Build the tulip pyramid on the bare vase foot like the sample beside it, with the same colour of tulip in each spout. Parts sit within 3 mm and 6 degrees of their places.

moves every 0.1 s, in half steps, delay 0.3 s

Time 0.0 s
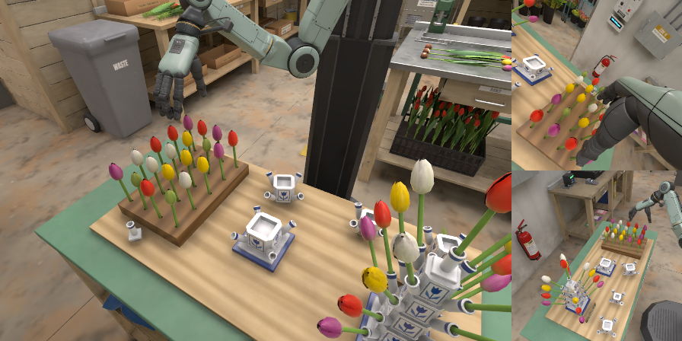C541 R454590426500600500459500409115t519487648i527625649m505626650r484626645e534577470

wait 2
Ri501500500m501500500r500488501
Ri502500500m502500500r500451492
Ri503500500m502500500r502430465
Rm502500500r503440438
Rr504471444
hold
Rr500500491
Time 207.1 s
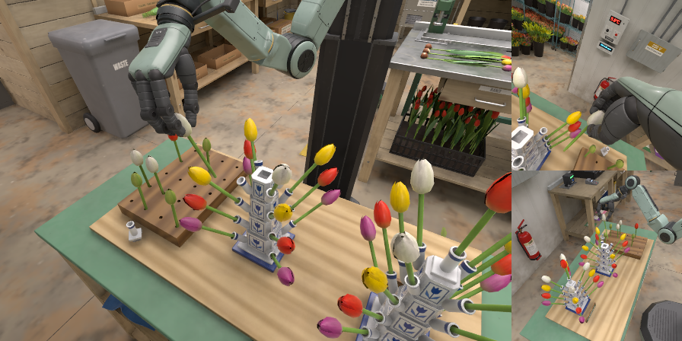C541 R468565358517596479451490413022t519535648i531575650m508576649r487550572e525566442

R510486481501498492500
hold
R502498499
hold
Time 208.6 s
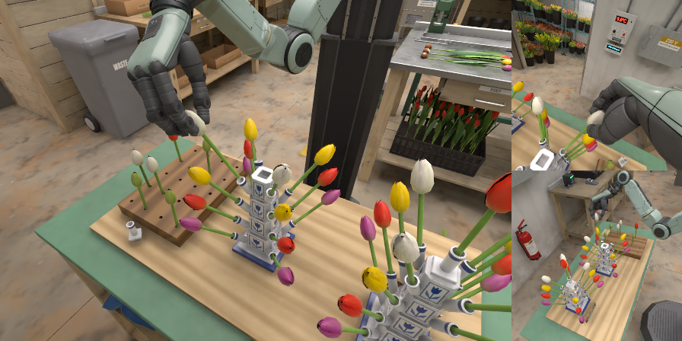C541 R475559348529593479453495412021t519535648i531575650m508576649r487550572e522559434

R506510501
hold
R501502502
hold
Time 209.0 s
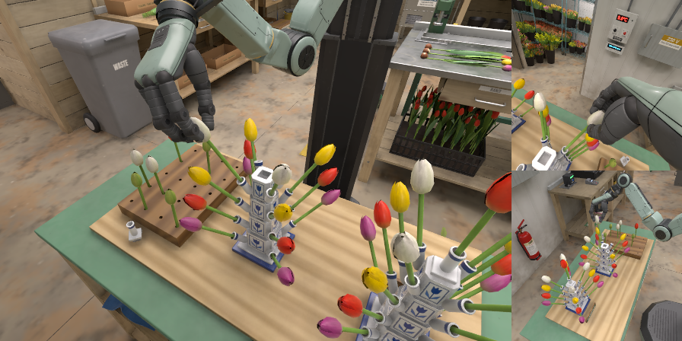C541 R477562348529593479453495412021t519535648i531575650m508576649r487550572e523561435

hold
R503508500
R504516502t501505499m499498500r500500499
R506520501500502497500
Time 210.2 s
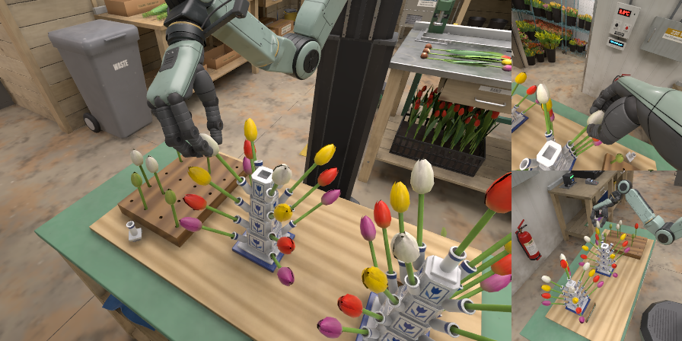C541 R479570349531593480452497412021t520535648i531575650m508575650r487550571e527564438

Rt500499500i500501500m500501500
Rt500499500i500502500m500502500
Rt500496500i500503500m500503500
Rt500495500i500506500m500506500r500499503
Rr500499505
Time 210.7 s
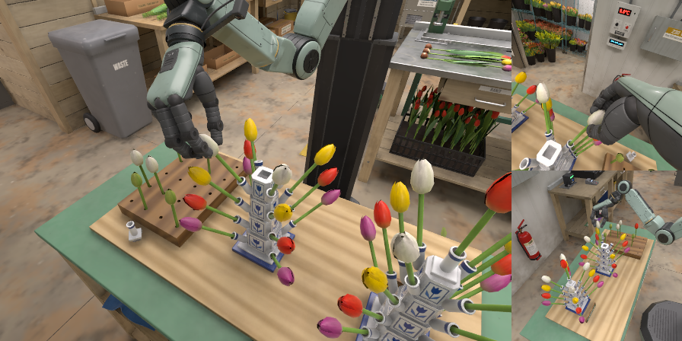C541 R479570349531593480452497412023t520534648i531576650m508577650r487550571e527564438

Rt500498500i500504500r500499506
Rr500499505
Rr500499504
hold
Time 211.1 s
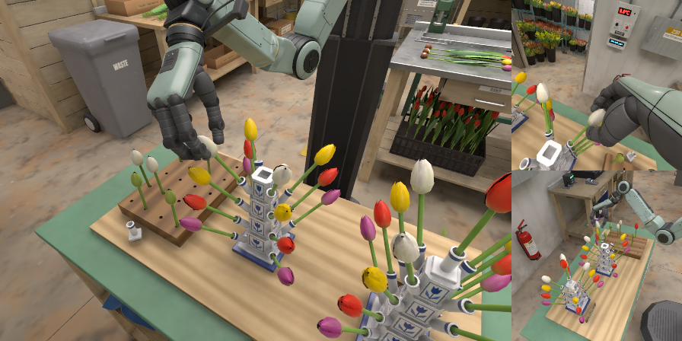C541 R479570349531593480452497412034t519529648i531582650m508582650r487549575e527564438

Rm501500500r500500501
hold
R500498500t500498500i500502500m500502500
R497490500t500497500i500504500m500504500
R491480502t500497500
R484466503
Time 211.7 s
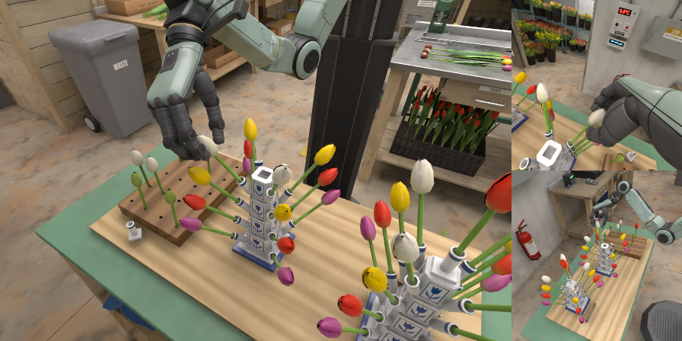C541 R479570349531593480452497412035t519529648i531583650m508583650r487548579e527564438

R480458504
R478468505501504502500
R476486509503510503500
R463506518505518506500
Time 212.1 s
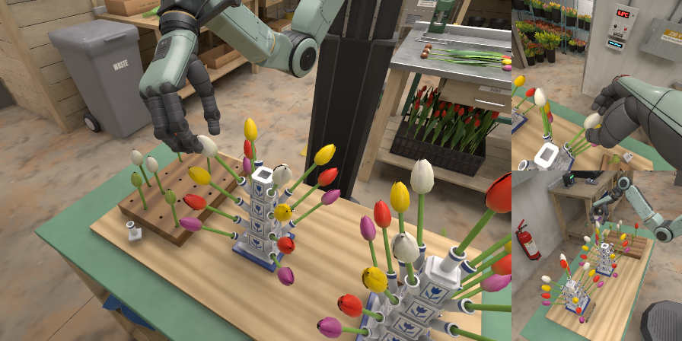C541 R477565349531593480452497412042t519526648i531587650m508587650r487548579e524562436

R447522530508524509500
R436536542507526512500
R433546550507530512500
R438554556507532512500
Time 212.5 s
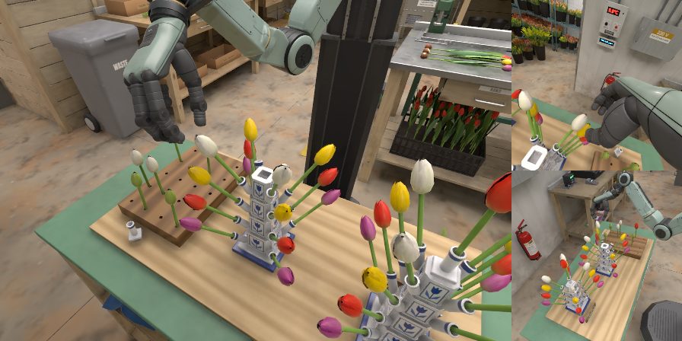C541 R469563352526594480444498417042t519526648i531587650m508587650r487548579e522560436

R446556557507532515500
R453560559507532515500
R458564563507532515500
R458566563509530514500
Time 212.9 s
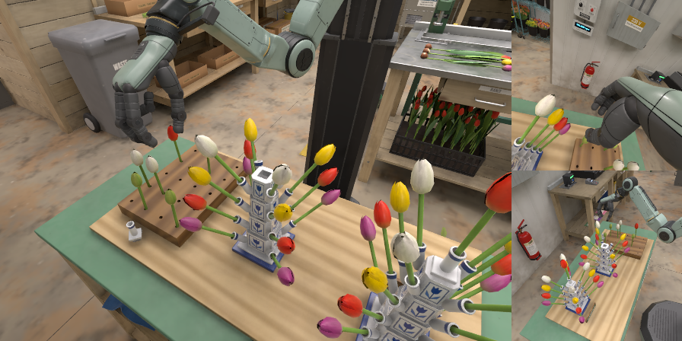C541 R454574364513597480427496432042t519526648i531587650m508587650r487548579e524564441

R459566560509528514500
R457566558510528515500
R455562555511528514500
R459554544510526512500
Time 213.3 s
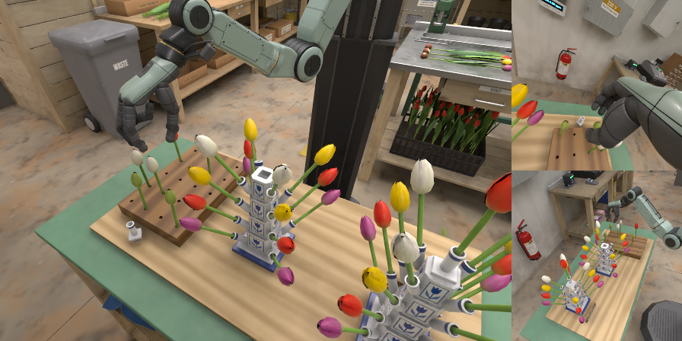C541 R444587377499599484414491450042t519526648i531587650m508587650r487548579e531571449

R467544532509522511500
R480528519508514509500
R491512508505508506500
R498506501
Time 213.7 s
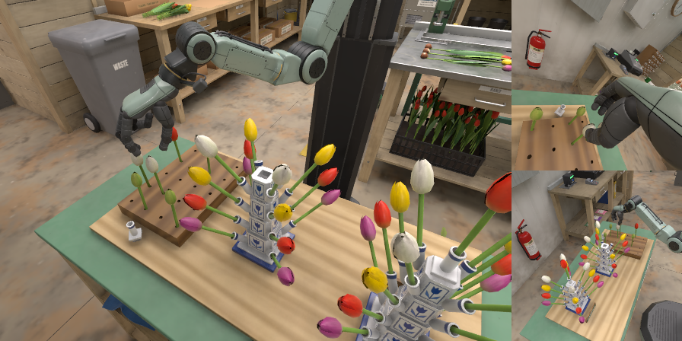C541 R434600389488599493406486468042t519526648i531587650m508587650r487548579e535574453

hold
hold
R500500500500502500500
hold
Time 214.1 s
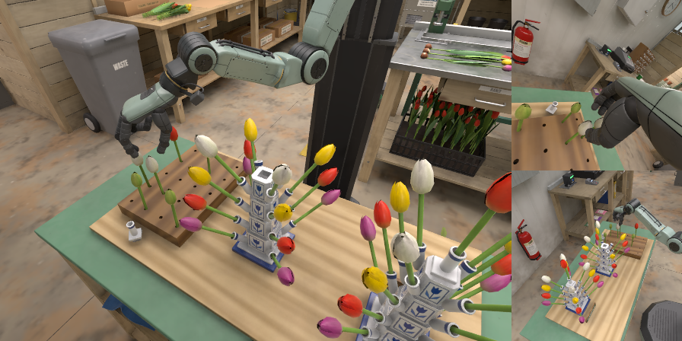C541 R432603391484599496405484472042t519526648i531587650m508587650r487548579e536574453

hold
R498508501
R497518503498498501500t500502500i500498500m500498500
R497532503t500505500i500495500m500495500
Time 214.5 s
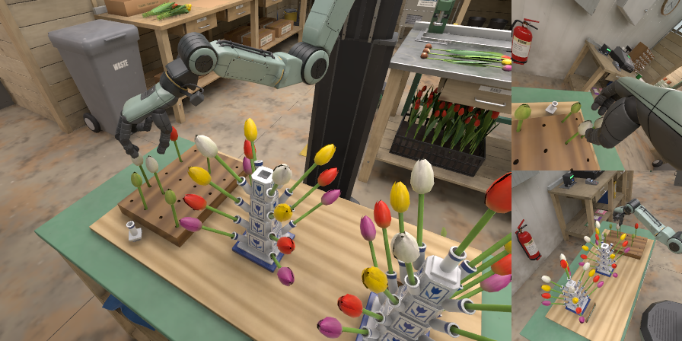C541 R432603391484599496405484473042t519526648i531587650m508587650r487548579e536574453

R497540503t500501500i500499500m500499500
R497538503t500505499i500498499m500498499r500500499
R498532501t500500501i500499500m500498500r500500501
R499524498t500501500i500499500m500498500r500500501
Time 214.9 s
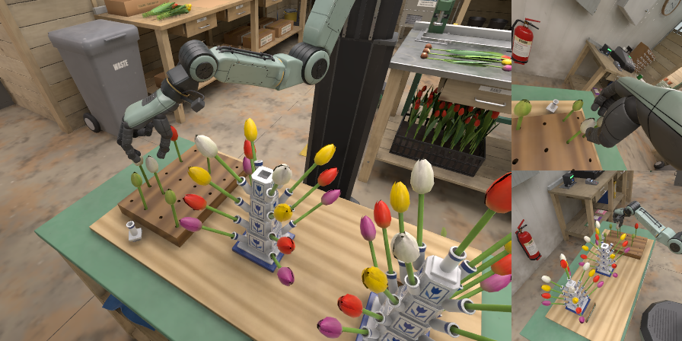C541 R431608391484599496405483472036t519529648i531584650m508584650r487548579e537575453

R499516498t500503499i500498500m500498499r500501498
R500508500t500501500i500499500m500499500r500501500
Rt500502500m500499500
Rt500503500i500499500m500498500r500500498
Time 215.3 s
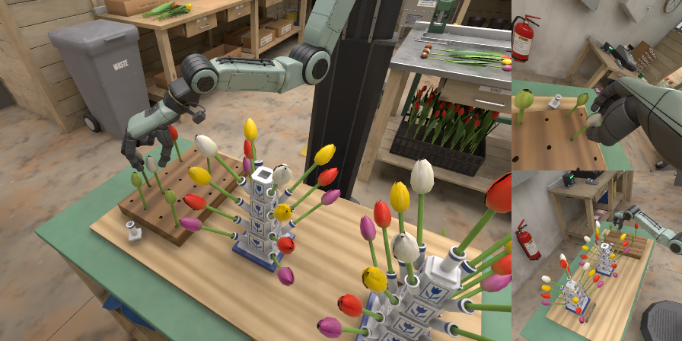C541 R431615391484599496405483472034t519530649i531583650m508582650r487548580e538575454

Rt500500501m500499500r500499501
Rt500502500i500496500m500496500
Rt500503500m500496500
Rt500505500i500496500m500495500
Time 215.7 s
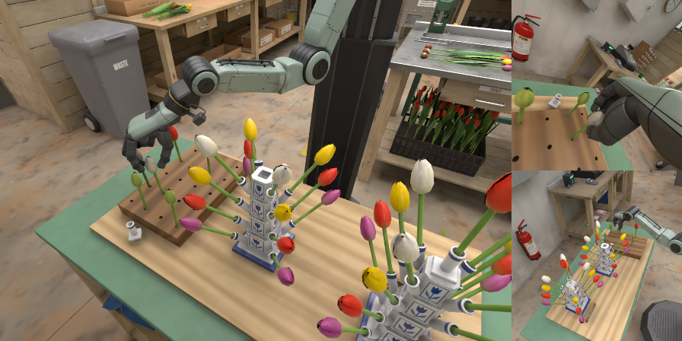C541 R431615391484599496405483472029t520533648i531582650m508580649r487549578e538575454

R500500500i500496500m500495500
Rt500501500i499500500m499500500
Rt500504498i500499499m500499499r500501498
Rt500505498r500500496
Rt500506498i500497499m500497499
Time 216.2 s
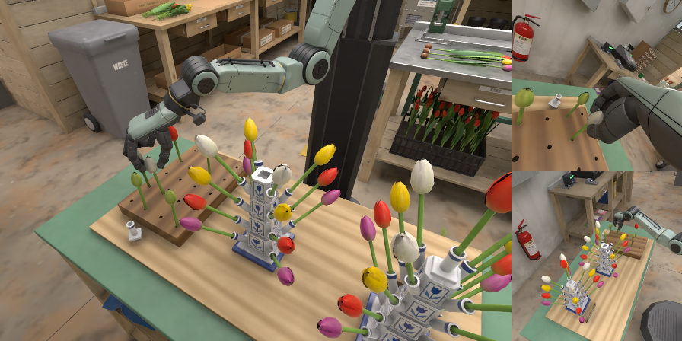C541 R431615391484599496405483472023t520535649i531578650m508576650r487548580e538575454

Rt500505499r500500496
Rr500500497
Rr500500497
Rr500501497
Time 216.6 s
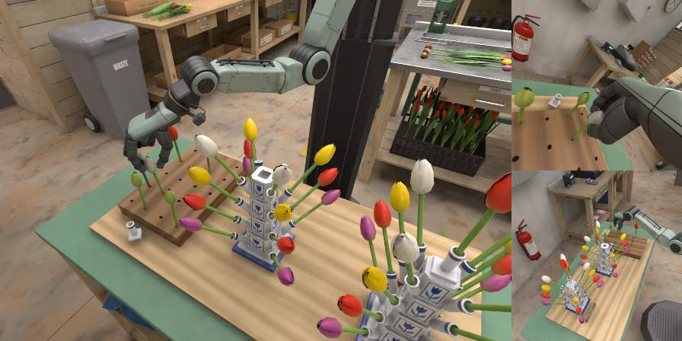C541 R431615391484599496405483472022t520536648i531578649m508576650r487548577e538575454

R500498500
R500488500
R500476500
R497462500
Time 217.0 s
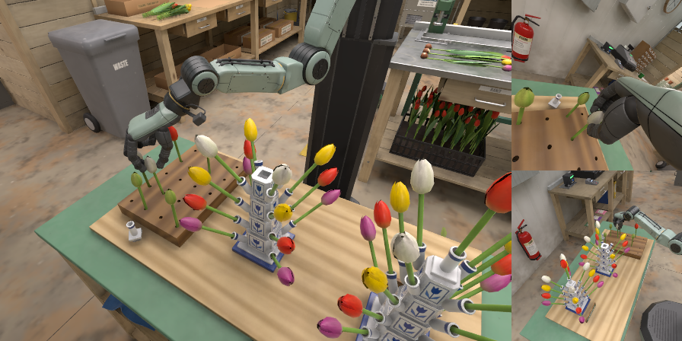C541 R431615391484599496405483472021t520536648i531577649m508575649r487549573e538575454

R497452500
R499454498
R506464498500500500500
R521470493501500504500
